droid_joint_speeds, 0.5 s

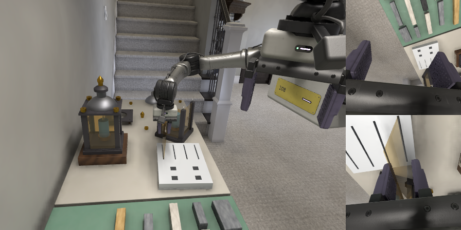R joints 75 37 -88 97 77 -85 -20, 534 -167 143, 0 0 -100, 99 -17 0, 28. L joints 120 59 -97 92 107 -109 86, 498 383 483, 0 0 -100, 77 -64 0, 94. Torso joints 396. Base. Camera 741 629 603, -26 -86 -43, -96 26 7

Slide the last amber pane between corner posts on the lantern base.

[0.00, 0.00, 0.00, 0.00, 0.00, 0.00, 0.00, 1.00, 0.00, 0.00, 0.00, 0.00, 0.00, 0.00, 0.00, 0.00, 0.000, 0.000, 0.000, 0.000]
